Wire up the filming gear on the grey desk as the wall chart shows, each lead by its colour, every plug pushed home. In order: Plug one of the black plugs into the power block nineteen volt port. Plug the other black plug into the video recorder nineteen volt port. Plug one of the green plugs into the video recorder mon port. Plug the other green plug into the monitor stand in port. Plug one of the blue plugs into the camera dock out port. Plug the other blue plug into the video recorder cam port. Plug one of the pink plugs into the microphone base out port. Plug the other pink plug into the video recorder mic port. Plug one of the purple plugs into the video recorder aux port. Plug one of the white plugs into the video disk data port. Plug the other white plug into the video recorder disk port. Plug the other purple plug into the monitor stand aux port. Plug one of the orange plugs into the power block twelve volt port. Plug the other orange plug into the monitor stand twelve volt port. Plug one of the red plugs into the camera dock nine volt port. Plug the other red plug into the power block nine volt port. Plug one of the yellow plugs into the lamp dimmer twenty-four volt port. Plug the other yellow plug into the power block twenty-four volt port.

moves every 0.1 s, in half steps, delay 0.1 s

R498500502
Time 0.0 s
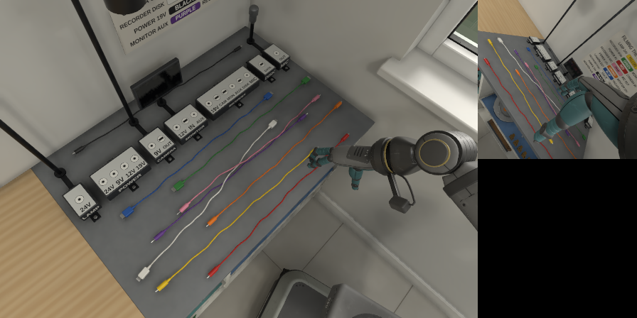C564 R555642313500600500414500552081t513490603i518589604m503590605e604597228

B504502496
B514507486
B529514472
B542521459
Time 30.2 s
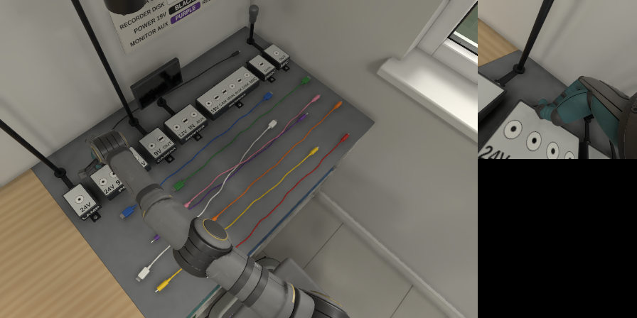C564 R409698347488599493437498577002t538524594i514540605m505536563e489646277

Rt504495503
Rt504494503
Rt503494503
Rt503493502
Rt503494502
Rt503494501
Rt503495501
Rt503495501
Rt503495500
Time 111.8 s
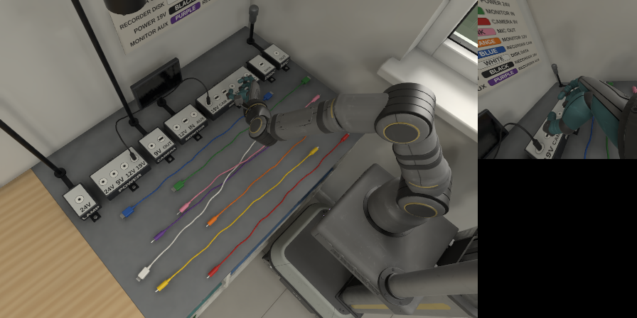C564 R505675398428544553558495582018t514518591i514561591m505536562e577608328

R563496541493464461500
R557498541493462461500
R553500538493462461500
R549500536495462461500
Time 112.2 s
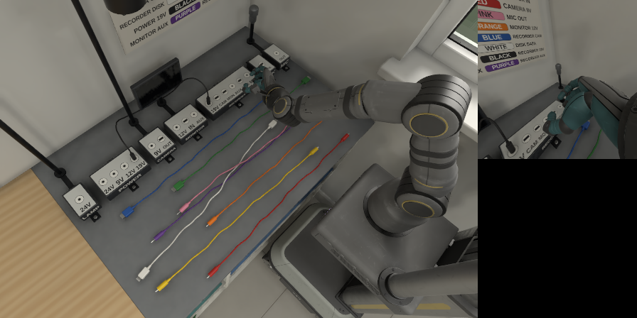C564 R514675403430560538539489591018t514518591i514561591m505536562e587602328

R547500534495462461500
R545500534497460464500
R543500534499460464500
R543500534499460464500
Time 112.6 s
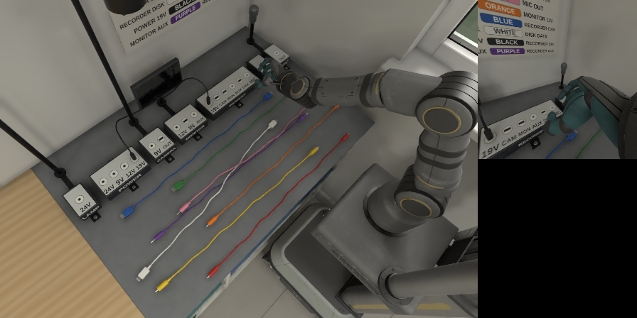C564 R521675407437575523518485597018t514518591i514561591m505536562e593600328

R542500533501460464500
R542500531501460464500
R542500531503460464500
R542500531503460464500
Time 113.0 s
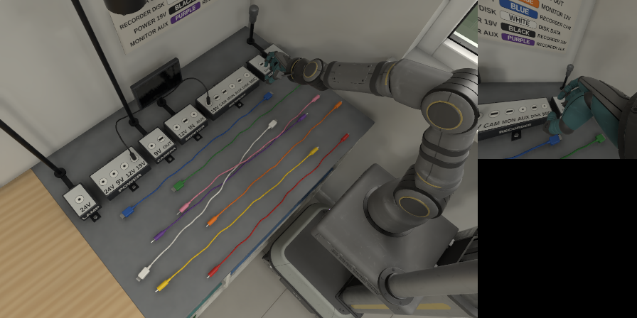C564 R528676412449585511494484599018t514518591i514561591m505536562e596599329

R542500533505460464500
R542502533507460464500
R543502534507460464500
R546502532509460465500
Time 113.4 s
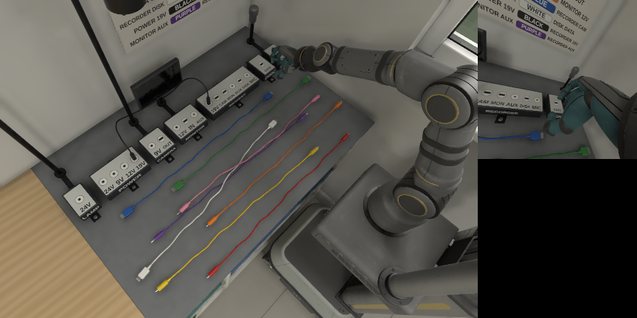C564 R535676416464593504471485594018t514518591i514561591m505536562e597600331

R547502534511460465500
R549504534513460465500
R553504536513462463500
R557504539513462463500
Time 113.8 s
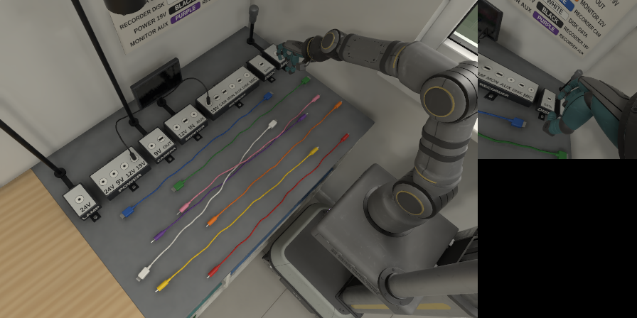C564 R542677421482598503449488585018t514518591i514561591m505536562e598601335

R565504545515464463500
R572506550517464463500
R580508554517466465500
R586508557517470467500
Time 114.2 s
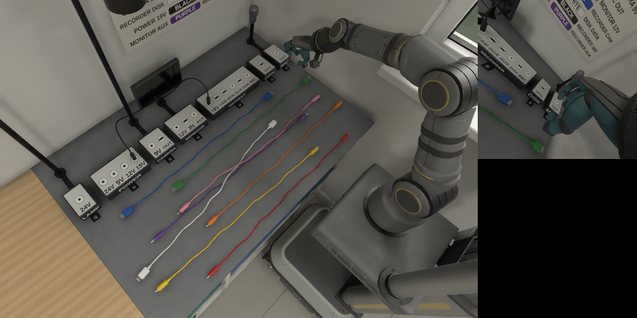C564 R552678427500600509432493573018t514518591i514561591m505536562e599602339

R584508555514476471500
R575506546512482477500
R552504532509488485500
hold
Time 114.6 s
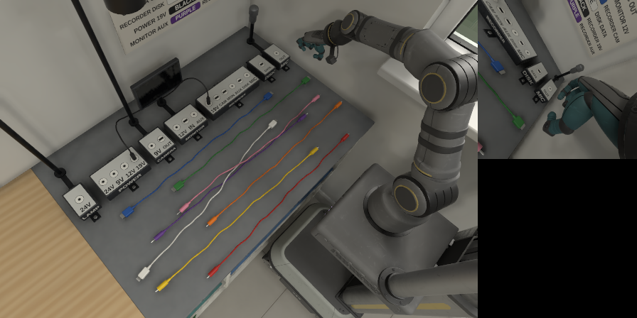C564 R565679435513598517423499563018t514518591i514561591m505536562e601604343

hold
hold
R500500502500500500500
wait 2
R500500500
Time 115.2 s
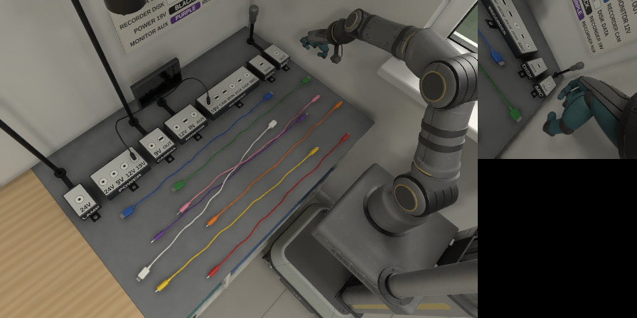C564 R568679437515597519421500562018t514518591i514561591m505536562e602604344

B500508500
B499522500
B498538500
B497551500
B497560499
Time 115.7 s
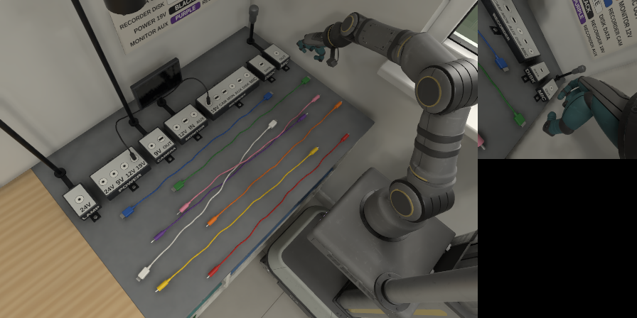C564 R563679432515597519421500562018t514518591i514561591m505536562e597604338

B497563499
B497561499
B497554500
B497542500
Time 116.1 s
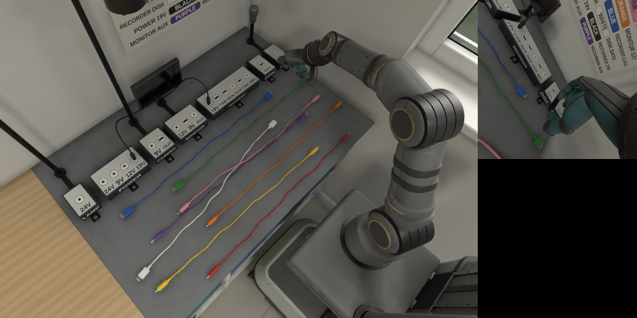C564 R546679414515597519422500562018t514518591i514561591m505536562e581604321

B498527500
hold
hold
hold
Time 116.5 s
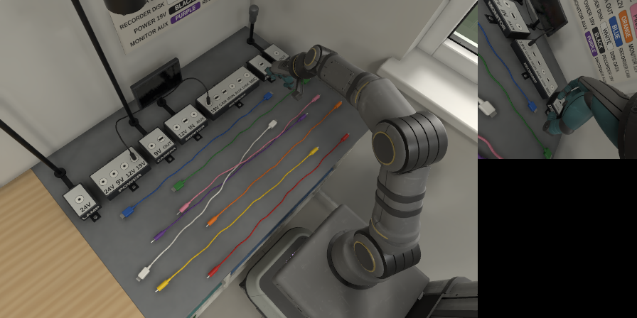C564 R538679405515597519422500562018t514518591i514561591m505536562e572604312

hold
hold
hold
hold
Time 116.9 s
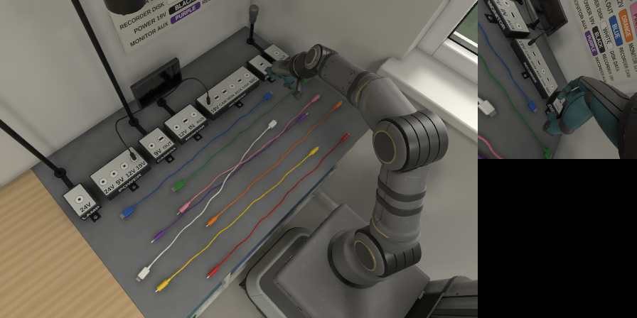C564 R538679405515597519422500562018t514518591i514561591m505536562e573604312

R511502511
R524506524
R541510543
R556514559
R570516576
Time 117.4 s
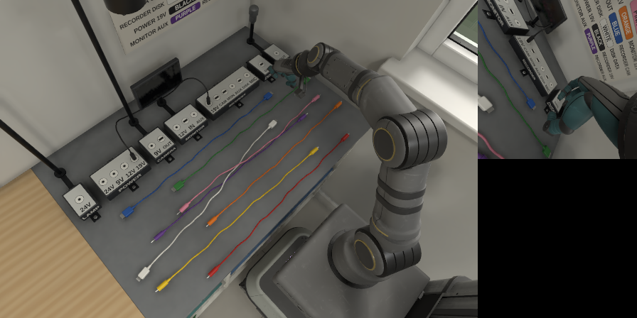C564 R541680408515597519422500562018t514518591i514561591m505536562e573605314

R581520587
R589524593
R593528596
R591538593
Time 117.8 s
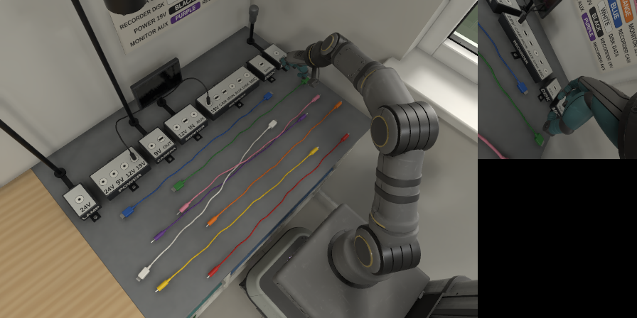C564 R552683419515597518422500562018t514518591i514561591m505536562e577611323

R585550587
R567562567
R548570548
R526564526
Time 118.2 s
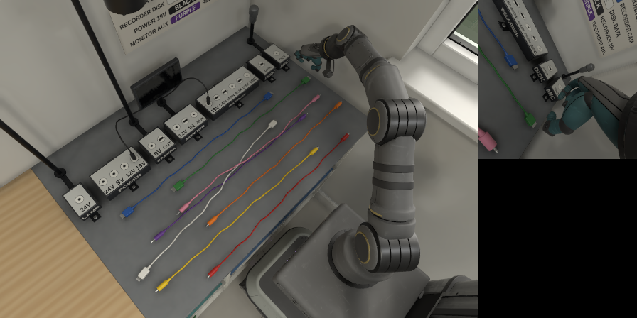C564 R565689433515597518422500562018t514518591i514561591m505536562e582623334

R513554513
R504534504
hold
hold
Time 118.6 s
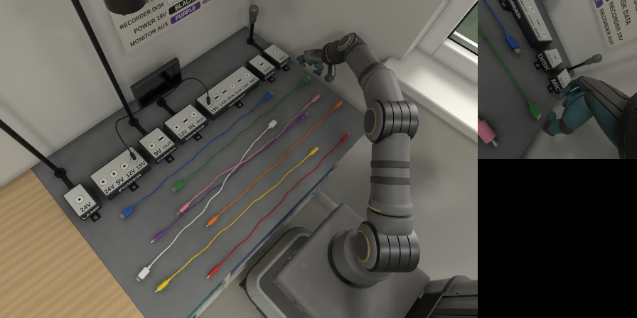C564 R569698436515597519422500562018t514518591i514561591m505536562e584630338

hold
R500500500
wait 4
R498500500
hold
hold
R498516498500504502500
R498534498498510502500
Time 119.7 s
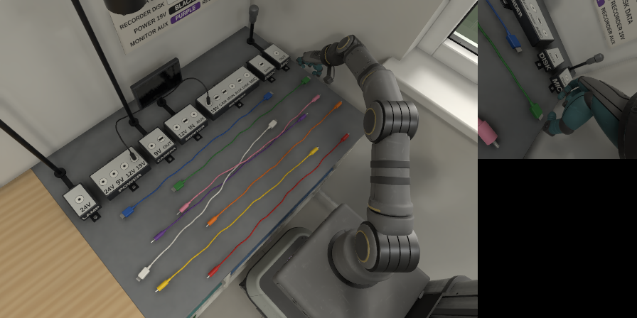C564 R569699436515597519422500562018t514518591i514561591m505536562e584630338

R498554498496520504500
R498564500494526504500
R498564500496522504500
R498556500
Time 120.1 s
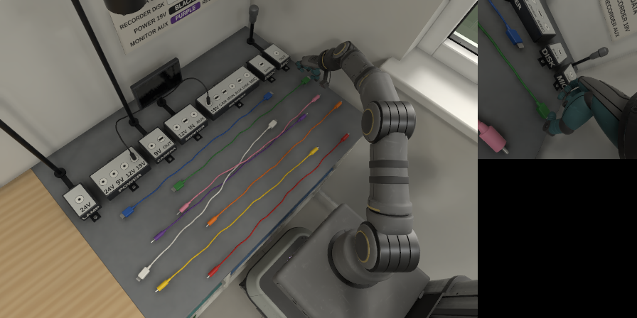C564 R569705435515598516427500568018t514518591i514561591m505536562e583632339

R500542500
R500530500
R500518500500502500500
hold
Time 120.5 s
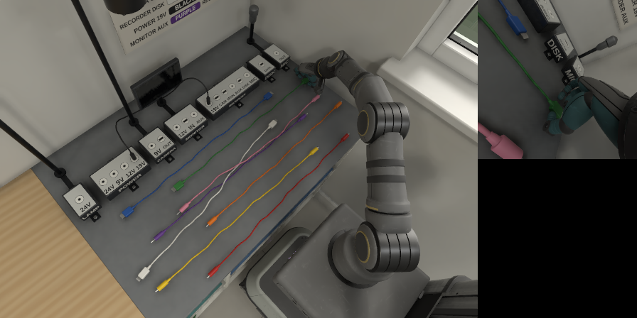C564 R568713435515598514431500572018t514518591i514561591m505536562e583635340

hold
hold
hold
Rt501505500i501495500
hold
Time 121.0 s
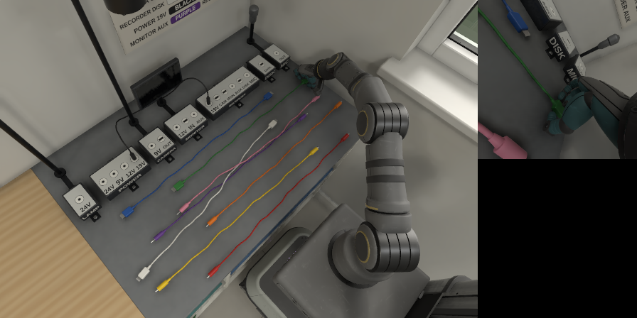C564 R568714435515598514431500573018t514518591i514560591m505536562e582635341

Ri500495500
Ri500495500
Rt500502500i500495500
Ri501495500
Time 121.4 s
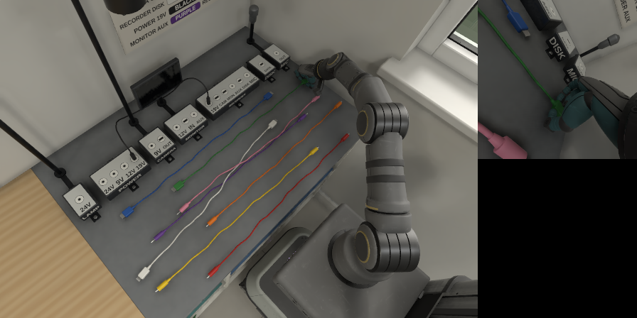C564 R568714435515598514431500573010t515523591i515554592m505536562e582635341

Rt499499500i500499500
Rt500501499i501498499m500501500
Rt500503498i500497498m501500498
Rm501500497
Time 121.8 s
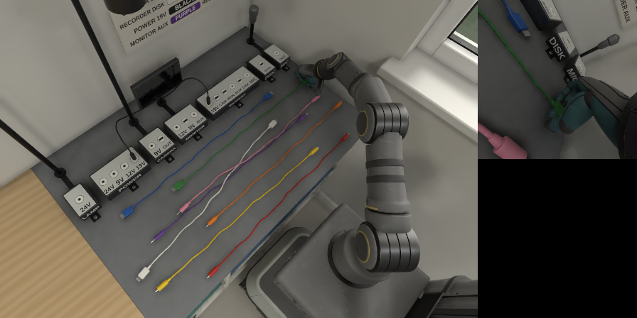C564 R568714435515598514431500573009t514523591i515553592m505536562e582635341

R500496500t500504499i500495499
R500492500m500500497
R500480500i501495498m500500497
R498468500
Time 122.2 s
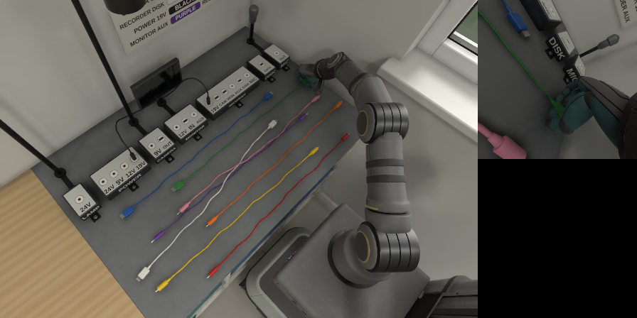C564 R568714435515598514431500573008t514524591i515552592m506536558e583635341

R498444500m500500497
R498420500
R500406500
R500406500
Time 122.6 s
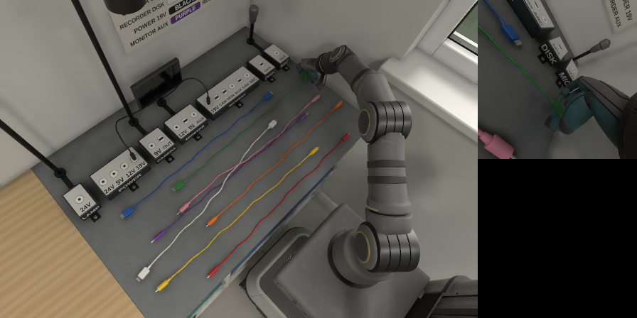C564 R568705436515598514431500573008t514524591i515552592m506536555e582632339

R500424500t501503499m500501499
R500446500
R500468500
hold
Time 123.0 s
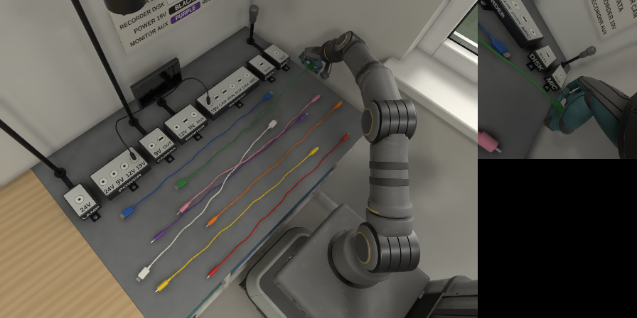C564 R568694435515598514431500573008t515524591i515552592m506537554e581627337

hold
hold
hold
R492484495500502502500t500506497i501494497m500500501
R485468493500506502500t501513494i503487493
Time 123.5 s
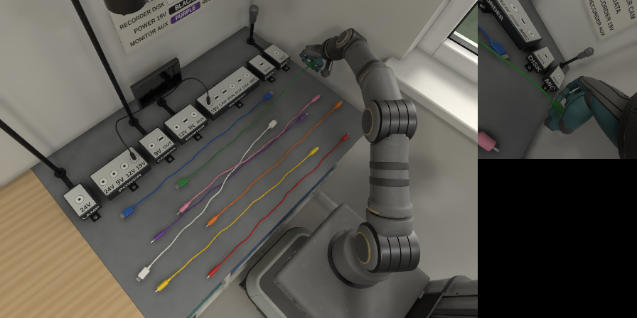C564 R568693436515598514431500573008t515524591i515552592m506537554e581626336

R471452488497516508500t502521489i504481487
R457444483497524512500t502523487i503478484m500500499
R448444478497534518500t503524486i501478483
R438450475498542520500
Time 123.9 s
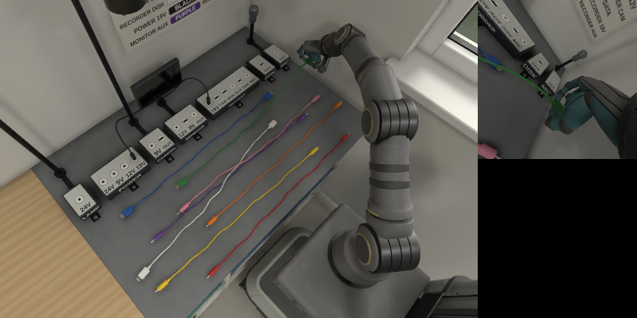C564 R564686434512599512437498578008t514524591i516552592m506537554e579623334

R436462473500546524500m500501499
R438472473502548524500
R444482475504548526500
R450488476506546529500
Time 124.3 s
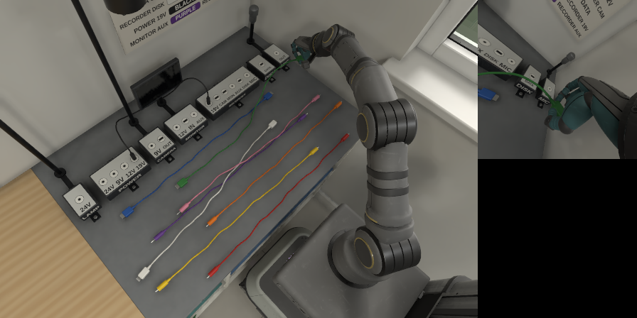C564 R554681430503599511458491590008t516524591i515552592m506538553e573617328

R454492478508544529500
R456494478510544531500
R458496479510542531500
R460498479511542533500
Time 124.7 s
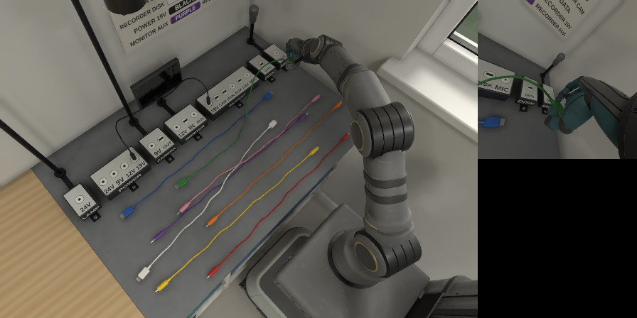C564 R547679427490598516482483597008t516524591i515552592m506538553e568612322

R462500479513540535500
R462500479513540535500
R464500479515538537500
R463500481515536537500
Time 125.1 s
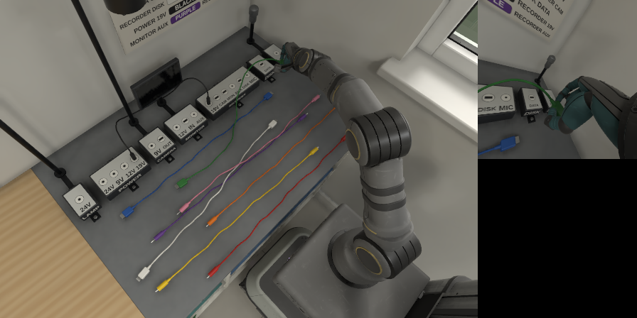C564 R540679424477594526506475597008t516524591i515552592m506538553e563610317

R463502481517534539500
R463502481517532539500e513490493
R464504479517530541500e520492500
R466502479517530543500
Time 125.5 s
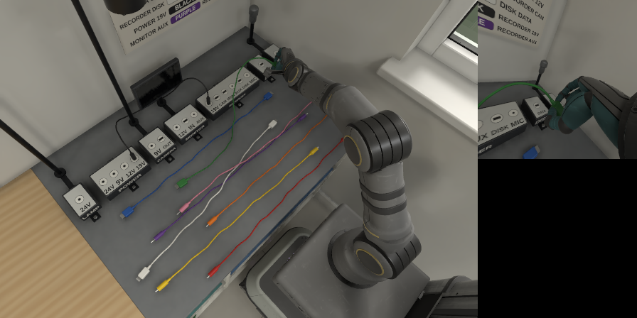C564 R534679422465585539529470591008t516524591i515552592m506538553e562609314

R464502479516528545500
R462502479516526545500
R458502479516522545500
R458504479516522547500
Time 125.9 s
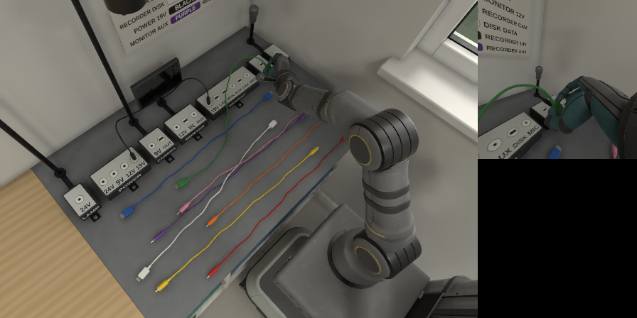C564 R528679419453572552549472583008t516524591i515552592m506538553e564608314

R454502478516520549500
R452504478514518549500
R448504476514516551500
R442506475512514551500
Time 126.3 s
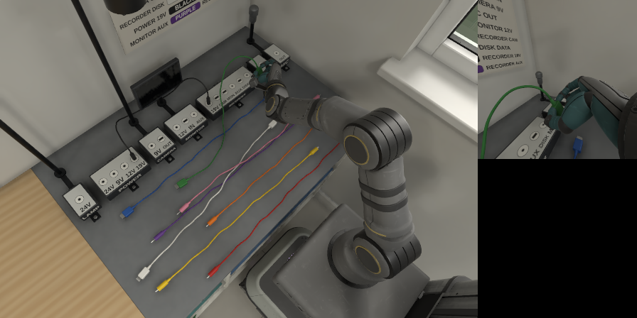C564 R521679416444554563563479575008t516524591i515552592m506538553e562610316

R434508473512514551500
R424514472510512551500
R412526475508510547500
R405540480507508543500
